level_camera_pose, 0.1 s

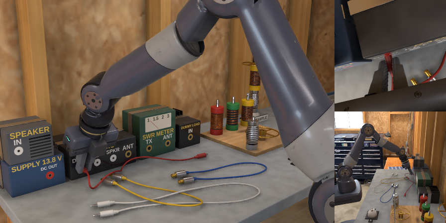R -198 357 824, -30 88 36, 78 1 63, 11. Camera 1256, 0 26 97, 100 0 0
R450589456470588536578501563011

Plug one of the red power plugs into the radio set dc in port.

R451589456470588536578501563027
